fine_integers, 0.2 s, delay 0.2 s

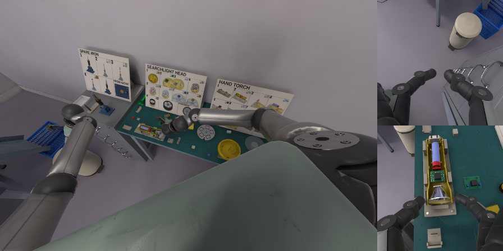R 551 -23 66, 48 46 -75, 73 -69 4, 49, tips 0 -35 144, 23 101 130, 0 32 147, -23 101 131. L 658 435 106, 4 54 -84, 100 -7 0, 12, tips 0 16 145, 23 -102 129, 0 -14 146, -23 -101 131. Base. Head -23 57. Camera 119 -27 749, 49 -21 -84, -39 -92 0
55088,-2283,6633,-24955,-10953,-9680,4926,0,-3457,14446,2303,10150,13012,0,3239,14694,-2303,10113,13058,65761,43465,10642,-19697,-18362,-5825,1185,0,1565,14485,2303,-10203,12937,0,-1390,14648,-2303,-10067,13096,0,0,0,-4060,10022

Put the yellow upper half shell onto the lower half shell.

54912,-2094,7980,-24678,-10904,-9834,4899,0,-3373,14531,2303,10443,12811,0,3184,14695,-2303,10265,12900,65749,43469,10642,-19692,-18355,-5830,1183,0,1518,14512,2303,-10250,12862,0,-1403,14644,-2303,-10333,12836,1,7,-1,-4054,10022
